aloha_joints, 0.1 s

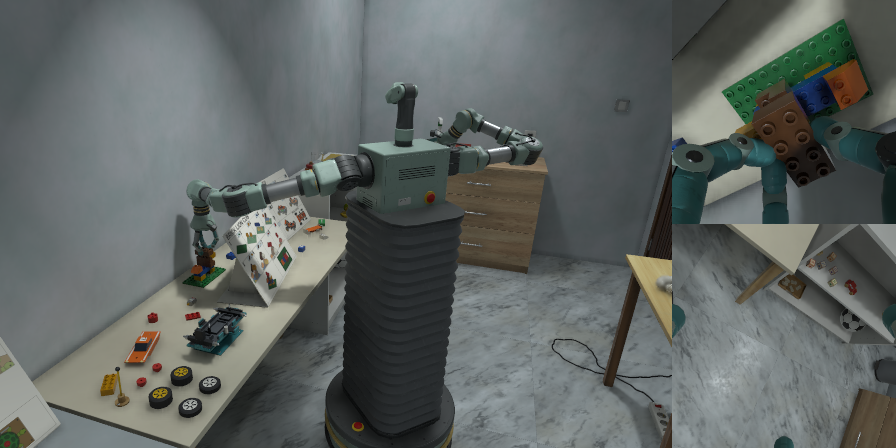R joints 88 101 -62 134 -99 86 -128, 347 -380 393, 51 30 -81, 70 -69 19, 142, tips 0 -82 147, 71 41 147, -71 41 147. L joints 43 71 -45 66 -135 103 93, 417 631 114, -1 0 -100, -70 71 1, 21, tips 0 29 146, 6 -12 140, -6 -12 140. Torso joints 427. Base. Camera -1334 940 901, 83 -42 -37, -44 -90 2
[0.750, 1.240, -0.778, 1.159, -2.350, 1.792, 1.615, 0.15, 0.000, 0.029, 0.146, 0.006, -0.012, 0.140, -0.006, -0.012, 0.140, 1.541, 1.768, -1.079, 2.337, -1.734, 1.500, -2.227, 1.00, 0.000, -0.082, 0.147, 0.071, 0.041, 0.147, -0.071, 0.041, 0.147, 0.427, 0.000, 0.000, 0.000]

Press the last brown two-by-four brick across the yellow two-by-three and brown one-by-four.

[0.749, 1.239, -0.777, 1.158, -2.352, 1.790, 1.619, 0.04, 0.000, -0.005, 0.128, -0.010, 0.009, 0.123, 0.008, 0.010, 0.124, 1.541, 1.767, -1.080, 2.337, -1.734, 1.500, -2.227, 1.00, 0.000, -0.082, 0.147, 0.071, 0.041, 0.147, -0.071, 0.041, 0.147, 0.427, 0.000, 0.000, -0.001]
